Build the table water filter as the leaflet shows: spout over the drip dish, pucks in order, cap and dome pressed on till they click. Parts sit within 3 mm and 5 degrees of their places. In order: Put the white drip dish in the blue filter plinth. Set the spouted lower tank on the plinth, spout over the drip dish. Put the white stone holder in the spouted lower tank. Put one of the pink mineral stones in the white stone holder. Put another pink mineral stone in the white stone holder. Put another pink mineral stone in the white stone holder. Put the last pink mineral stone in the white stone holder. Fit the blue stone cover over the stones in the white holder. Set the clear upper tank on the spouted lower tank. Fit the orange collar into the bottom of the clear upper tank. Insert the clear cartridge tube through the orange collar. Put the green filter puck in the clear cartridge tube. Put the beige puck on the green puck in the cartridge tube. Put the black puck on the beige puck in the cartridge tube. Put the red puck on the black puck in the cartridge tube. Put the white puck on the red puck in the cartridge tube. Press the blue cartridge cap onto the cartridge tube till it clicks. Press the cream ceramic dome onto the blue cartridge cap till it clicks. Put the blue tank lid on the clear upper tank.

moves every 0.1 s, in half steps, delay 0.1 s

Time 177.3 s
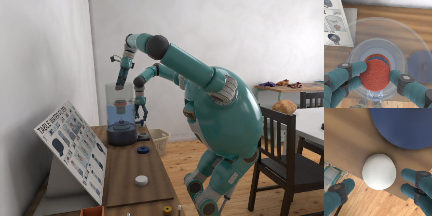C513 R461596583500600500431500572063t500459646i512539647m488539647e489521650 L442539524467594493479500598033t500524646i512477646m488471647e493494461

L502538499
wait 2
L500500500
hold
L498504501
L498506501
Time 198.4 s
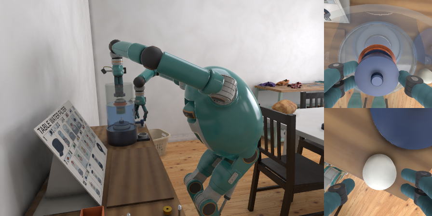C513 R461596583500600500431500572063t500459646i512539647m488539647e489521650 L442544523500600500479500598052t500534645i512466646m488465646e488502467

L500520500501500497500
L500528500
L500528500
L500518500
hold
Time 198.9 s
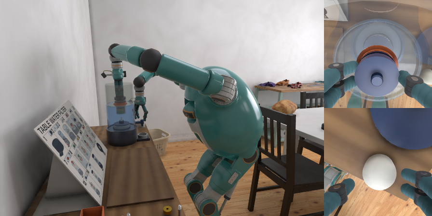C513 R461596583500600500431500572063t500459646i512539647m488539647e489521650 L442550523502600501479500598052t500534645i512466646m488465646e487504465

hold
L500504500
L500508500
L500514500
L500516500
L500516500
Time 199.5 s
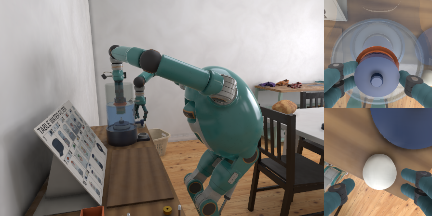C513 R461596583500600500431500572063t500459646i512539647m488539647e489521650 L442551523501600501479499598051t500534645i512466646m488466646e487505465

L500516500
L500518500
hold
L500520500
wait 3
L500498500
hold
L500500500
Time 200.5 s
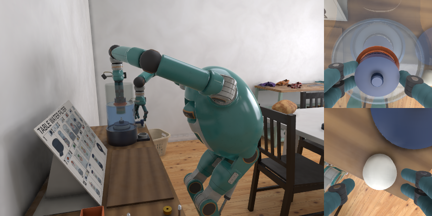C513 R461596583500600500431500572063t500459646i512539647m488539647e489521650 L442551523502600500479500598051t500534645i512466646m488465646e487505465

L499500498t500485497i500512498m500512498
Lt500495500i500504500m500504500
Lt500501500i500499500m500499500
Lt500502500i500498500m500498500
Lt500502500i500497500m500497500
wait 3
R498504501t500501500i500499500m500499500 L500472500501500502500
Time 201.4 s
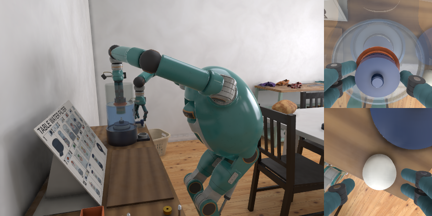C513 R461596583500600500431500572063t500459646i512539647m488539647e489521650 L442551523502600501479500598058t500538645i512463646m488462646e487505465

R496508502t500504500i500497500m500497500 L500442500503500505500
R498522501t500501500i500499500m500499500 L502414499503500510500t500501500
R500534500 L506400495504500512500
R500540500 L521402480505500509500
R500538500t500504500i500496500m500496500 L537418459502500508500
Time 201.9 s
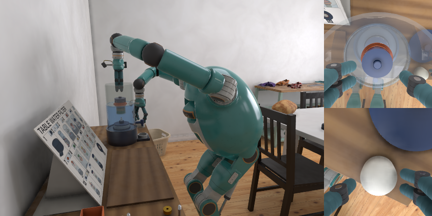C513 R460602584500600500431500572060t500461646i512538647m488538647e487523649 L443531522494600503480496598059t500539645i512463646m488462646e492495464

R502524499t500510500i500490500m500495500 L554450439
R502508499t500505500i500495500m500495500 L567482425
Rt500500499i500499500m500495500 L573502418
Rt500505499i500496499m500497499 L573508415499500498500e547500402
Rt500517496i500487497m500489498 L574510417496500497500e552502408
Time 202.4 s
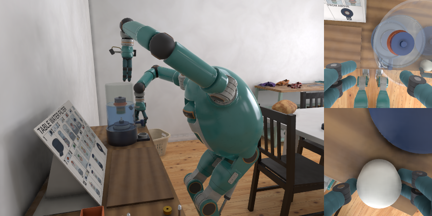C513 R460606584500600500431500572053t500464645i512534647m488534647e487525649 L459523503491600504480495598059t500539645i512463646m488462646e502491439

R500500500t500527493i500480496m500482496 L575510419e556506415
Rt500529491i500478495m500479495 L574512417497500495500e558512421
Ri500477495 L570510422498500492500e558514430
Ri500477494m500479495 L554506439498500487500
L535506459497500486500
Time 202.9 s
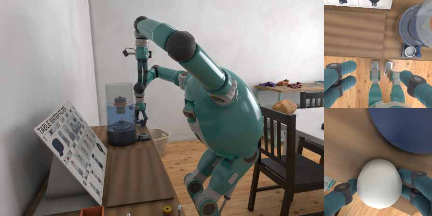C513 R460606583500600500431500572049t500467645i512533647m488533646e487525649 L478525481493600501479497598059t500539645i512463646m488462646e517494419

L517504480498500487500
hold
hold
hold
R497474495498500501500
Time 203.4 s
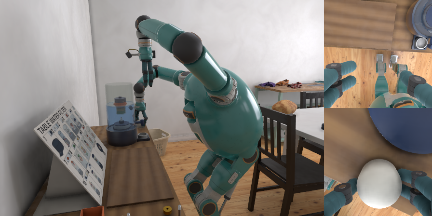C513 R460606584500600500431500572049t500467645i512533646m488533646e486525649 L481526478500600500479500598059t500539645i512463646m488462646e518495418

R496446488
R494418479499500503500
R490404467500500504500
R489398461498500505500e486468478
R488398459498500505500e483468475
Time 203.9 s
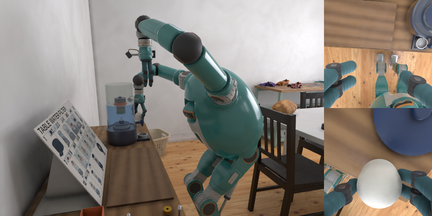C513 R458587578497600499431499572049t500467645i512533646m488533646e486518647 L481526478500600500479500598059t500539645i512463646m488462646e518495418

R487398457497500504500e480468470
R487398457497500504500
R488398459498500505500
R487398457498500505500
R487400457498500505500
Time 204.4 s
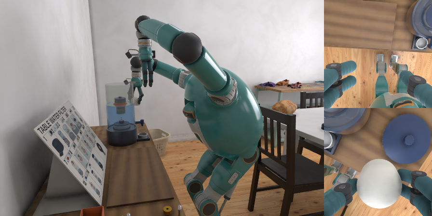C513 R455559567493600497431497572049t500467645i512533646m488533646e480510638 L481526478500600500479500598059t500539645i512463646m488462646e518495418

R487398457498500505500
R488400459498500505500e483458450
R487400457498500505500e486454446
R486404451498500505500e485458440
R483410441497500504500e487456430
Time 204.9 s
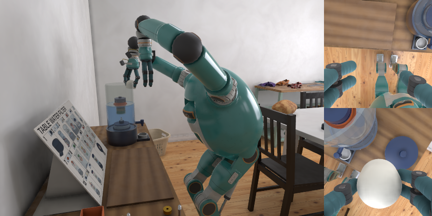C513 R451532555488599495431495572049t500467645i512533646m488533646e475499623 L481526478500600500479500598059t500539645i512463646m488462646e518495418

R478430426497500504500e491450421
R472452411497500504500e491456412
R470484401497500499500e483478405
R469516404500500496500e477500406
R472554424504500491500e474518423
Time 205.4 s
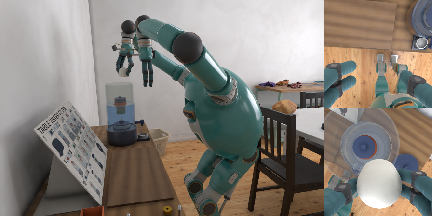C513 R444520532488599493431497572049t500467645i512533646m488533646e471491599 L482526478500600500479500598059t500539645i512463646m488462646e518495418

R481582449508500485500e474534444
R489582474508500485500e478536466
R495564491507500487500 L500500500
R502534499
R503512501
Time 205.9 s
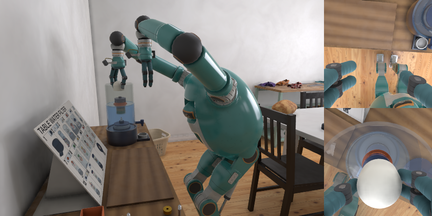C513 R441538523500600500431500572049t500467645i512533646m488533646e466499590 L481526478500600500479500598059t500539645i512463646m488462646e518495418

hold
hold
R502508499
R504516498
R502526499
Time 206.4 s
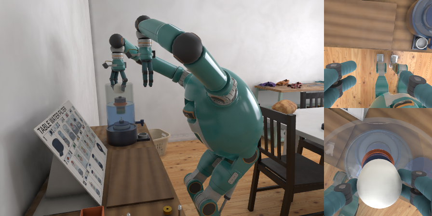C513 R441539523500600499431500572049t500467645i512533646m488533646e465500591 L481526478500600500479500598059t500539645i512463646m488462646e518495418

R500530500
R500526500
R500518500
hold
hold
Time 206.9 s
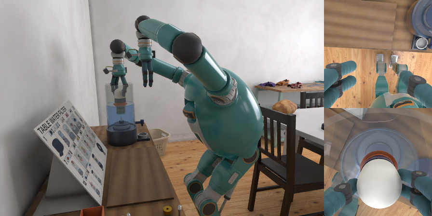C513 R441545523500600499431500572049t500467645i512533646m488533646e464502592 L481526478500600500479500598059t500539645i512463646m488462646e518495418

hold
R500504500
R500508500
R500514500
R500520500
R498522501
R498524501
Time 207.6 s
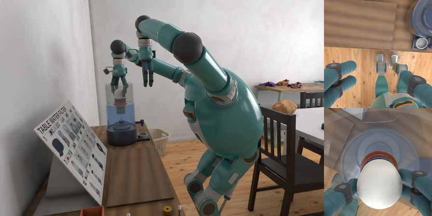C513 R441546523499600499431500572049t500468645i512533646m488533646e464502592 L482526478500600500479500598059t500539645i512463646m488462646e518495418

R498526501
R498526501
hold
R498526501
R498528501
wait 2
R498498501
R498496501
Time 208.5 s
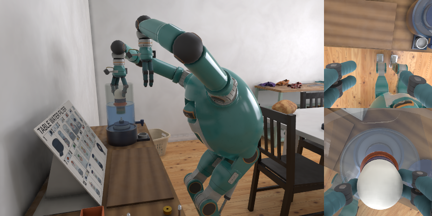C513 R441546523499600499431500572049t500468645i512534646m488533646e464503592 L482526478500600500479500598059t500539645i512463646m488462646e518495418

hold
R498500501t500521494i500483496m500484496
Rt500507498i500494499m500494499
Rt500499500i500501500m500501500
R500500500t500498500i500502500m500502500
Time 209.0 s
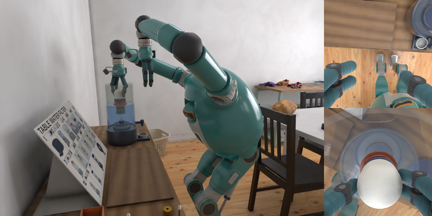C513 R441546523500600499431500572053t500465645i512535646m488535646e464503592 L481526478500600500479500598059t500539645i512463646m488462646e518495418

Rt500498500i500503500m500503500
Rt500498500m500503500
Ri500502500
Rt500498500i500501500m500501500
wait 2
R500474500499500503500
R500446500496500506500
R503418501494500510500
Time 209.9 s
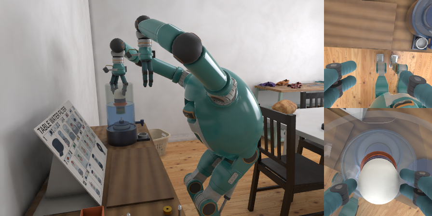C513 R441540523498600498431500572058t500462645i512537646m488537646e465500592 L481526478500600500479500598059t500539645i512463646m488462646e518495418

R501404506493500513500t500504500i500496500m500496500
R494412532493500513500t500512500i500488500m500488500
R484434562496500509500e521472550
R478464588500500504500t500502500i500498500m500498500
R477492599t500510498i500492499m500492499
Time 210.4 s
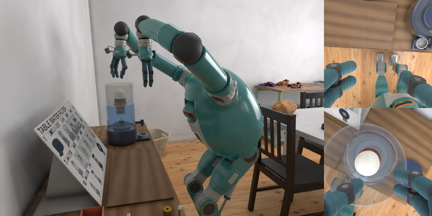C513 R438520535489599494431497572039t500472645i512528646m488528646e470493601 L481526478500600500479500598059t500539645i512463646m488462646e518495418

R476522598504500500500t500501500i500499500m500499500
R478544590504500498500t500511497i500491498m500491498
R481568573503500496500t500499501i500499500m500499500
R484586557504500494500t500505499i500495499m500495499e506538555
R488596551504500494500t500496502i500502501m500502501e506534546
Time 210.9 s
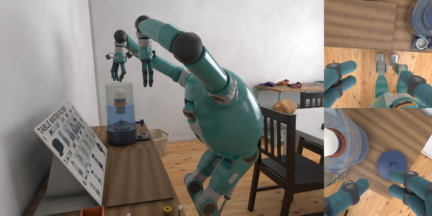C513 R433534557491600496431496572027t500478644i512522646m488522646e472501620 L481526478500600500479500598059t500539645i512463646m488462646e518495418

R489596548504500494500
R489596548503500492500i500502501
R487596549503500492500
R487596549504500494500
R488598547502500495500
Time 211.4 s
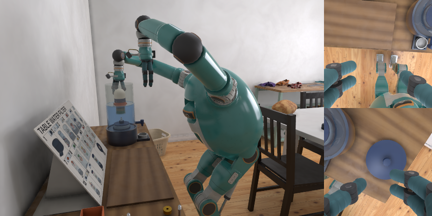C513 R430560570497600499431499572031t500475645i512524646m488524646e474512631 L481526478500600500479500598059t500539645i512463646m488462646e518495418

R491600539502500495500
R494602528e501532515
R497606513501500497500e497530508
R500604504e493536504
R500588500e491532500
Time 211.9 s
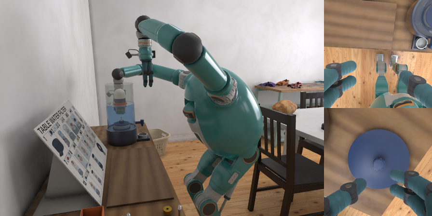C513 R429588576501600500431500572031t500475645i512524646m488524646e474522635 L481526478500600500479500598059t500539645i512463646m488462646e518495418

R500568500e495522498
R500536500
hold
R502500499
hold
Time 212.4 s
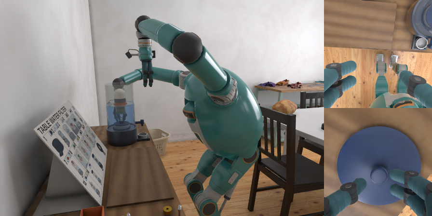C513 R429597576501600500431500572031t500475645i512524646m488524646e473525634 L481526478500600500479500598059t500539645i512463646m488462646e518495418

R500500500
R497502499498500501500t500504499i500498500m500498500
R497506499t500501500m500499500
R497514499t500503499i500497499m500498499
R499522498t500499500i500499500m500499500
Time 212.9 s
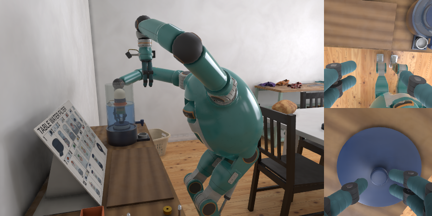C513 R429599576500600500431500572028t500477645i512522646m488522646e473526634 L481526478500600500479500598059t500539645i512463646m488462646e518495418

R500526500
R500524500t500499501i500501501m500500501
R500514500
hold
hold
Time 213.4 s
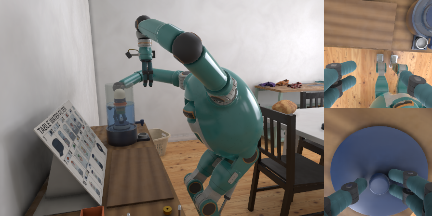C513 R429603576500600500431500572029t500477646i512523647m488522647e472528634 L481526478500600500479500598059t500539645i512463646m488462646e518495418

Rt500505500i500495500m500496500
Ri500494500m500495500
Rt500506500i500494500m500495500
Rt500502500i500498500m500499500
Rt500507497i500495498m500494498
Rt500514494i500489496m500489496
Rt500518491i500486494m500485494
Rt500518492
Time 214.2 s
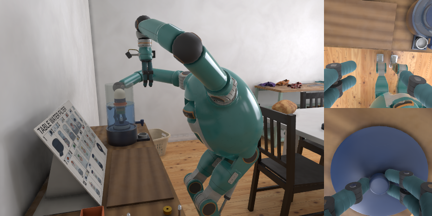C513 R429603576500600500431500572018t500482645i512517647m488518647e472528634 L481526478500600500479500598059t500539645i512463646m488462646e518495418

Rt500518492i500485494m500484494
hold
Ri500486495
R500496500
R500472500
R500442500
R500414500499500503500
